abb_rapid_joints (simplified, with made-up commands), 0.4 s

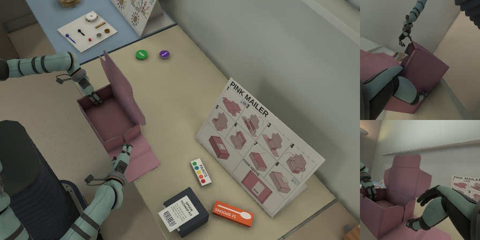R joints 0 44 -7 114 106 -36 -9, 434 -204 97, 21 75 -62, 85 18 50, 44, tips 13 11 105, 18 67 105, 3 68 105. L joints 28 34 -24 98 94 -73 -42, 475 115 21, 26 -19 -95, -5 98 -21, 5, tips 11 -32 103, 18 -49 104, 3 -50 105. Torso joints 249. Base. Camera 289 -826 1207, 30 47 -83, 84 -54 0
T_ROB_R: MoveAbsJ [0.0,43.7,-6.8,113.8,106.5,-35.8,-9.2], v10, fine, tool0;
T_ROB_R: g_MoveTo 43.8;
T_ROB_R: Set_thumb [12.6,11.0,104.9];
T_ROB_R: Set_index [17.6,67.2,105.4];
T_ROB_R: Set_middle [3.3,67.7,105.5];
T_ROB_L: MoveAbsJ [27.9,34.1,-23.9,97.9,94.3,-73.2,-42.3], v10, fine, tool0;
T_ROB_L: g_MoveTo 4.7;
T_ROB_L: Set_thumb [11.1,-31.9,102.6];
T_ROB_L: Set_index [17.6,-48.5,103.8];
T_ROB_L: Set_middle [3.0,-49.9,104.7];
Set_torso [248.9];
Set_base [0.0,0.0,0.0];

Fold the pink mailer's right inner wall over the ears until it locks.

T_ROB_R: MoveAbsJ [-6.8,38.7,-1.2,115.1,108.1,-39.4,-31.3], v100, fine, tool0;
T_ROB_R: g_MoveTo 44.9;
T_ROB_R: Set_thumb [12.7,10.1,104.9];
T_ROB_R: Set_index [17.6,67.5,105.6];
T_ROB_R: Set_middle [3.3,67.8,105.5];
T_ROB_L: MoveAbsJ [27.1,33.2,-23.9,96.7,93.6,-72.4,-44.9], v20, fine, tool0;
T_ROB_L: g_MoveTo 0.0;
T_ROB_L: Set_thumb [14.3,-44.1,98.0];
T_ROB_L: Set_index [17.2,-41.5,101.1];
T_ROB_L: Set_middle [3.2,-44.8,102.2];
